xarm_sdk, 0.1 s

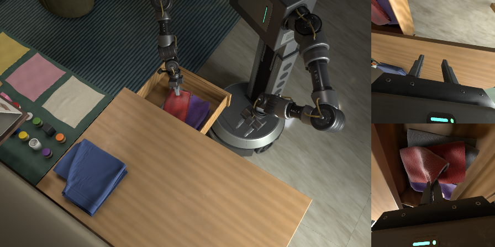R 502 -87 802, 6 30 -95, -65 -71 -26, 4. L 394 341 944, 49 -4 -87, -18 97 -15, 44. Base. Camera 987 853 2482, -22 -40 -89, -85 53 -3
right.set_servo_cartesian([501.8, -86.8, 801.7, -164.5, 8.6, -40.0])
right.set_gripper_position(33)
left.set_servo_cartesian([393.7, 341.5, 943.8, -170.1, 28.0, -164.6])
left.set_gripper_position(342)
base.move(0.0, 0.0, 0.0)

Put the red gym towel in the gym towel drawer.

right.set_servo_cartesian([497.8, -91.1, 797.3, -163.8, 8.6, -38.6])
right.set_gripper_position(23)
left.set_servo_cartesian([393.7, 341.3, 943.9, -170.1, 28.0, -164.6])
